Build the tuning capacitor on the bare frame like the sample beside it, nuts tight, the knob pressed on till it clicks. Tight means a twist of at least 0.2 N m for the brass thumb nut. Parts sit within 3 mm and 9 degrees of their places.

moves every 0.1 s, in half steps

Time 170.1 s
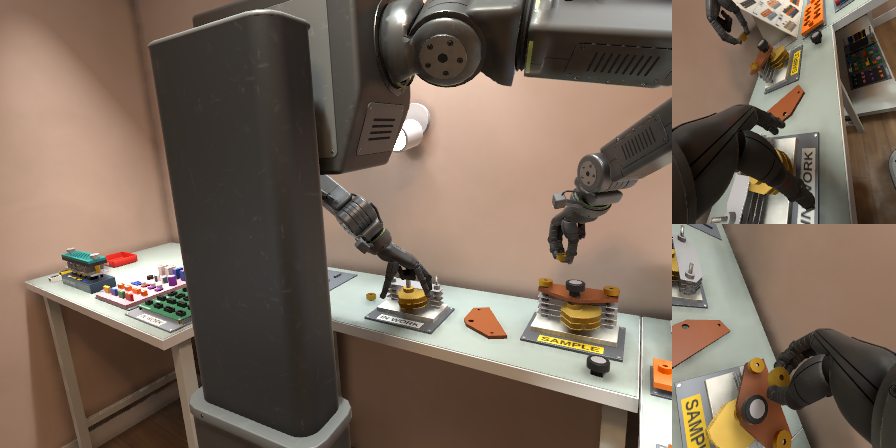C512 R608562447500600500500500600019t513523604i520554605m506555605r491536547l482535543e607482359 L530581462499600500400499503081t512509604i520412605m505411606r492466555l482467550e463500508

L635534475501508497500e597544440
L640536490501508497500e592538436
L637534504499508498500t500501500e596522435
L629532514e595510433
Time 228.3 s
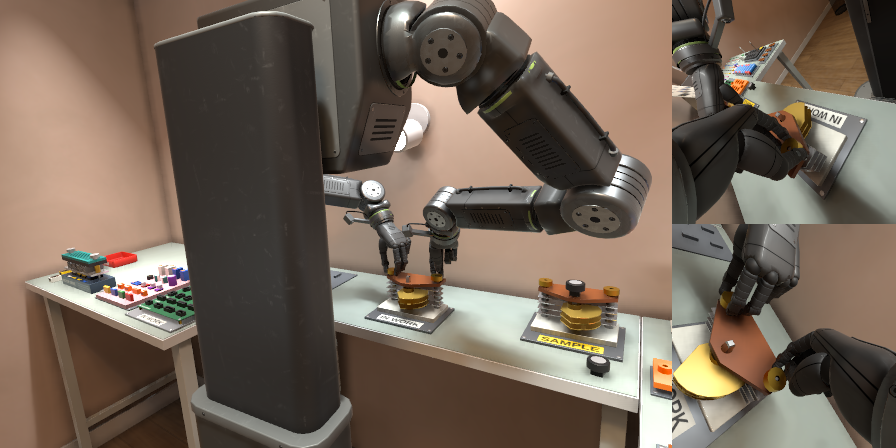C512 R552578477500600500518500598000t514558589i522550605m505546604r492535547l482535543e590522391 L528578495502600500450501586009t528469602i520442606m504454603r491465547l482465543e447513503

Rt506513490i493472485m498473483
Rt504510492i493472485
Rm498477485r500501500
Rt504511491i492472485
R494496494500500500500t504511490m498477484 L494496494500500500500
Rt503511490i493472485
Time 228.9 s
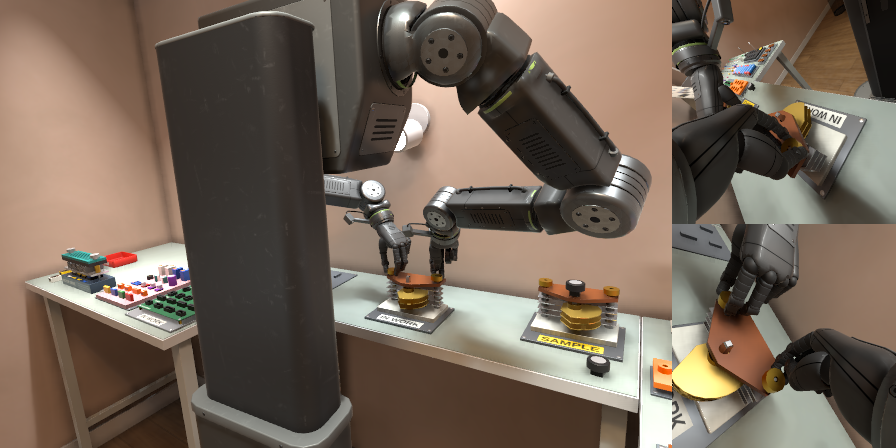C512 R552578477501600500518500598000t515560590i522549605m505542604r491536547l482535543e590522391 L528578495502600500450501587008t529469602i520442606m504454603r491465547l482465543e447513503

Rt502510489
Ri493474485m498479484
Ri494474485
R493494488t501508491i495476485m498481485 L492494491503496501500t495471484i497521493m500511493
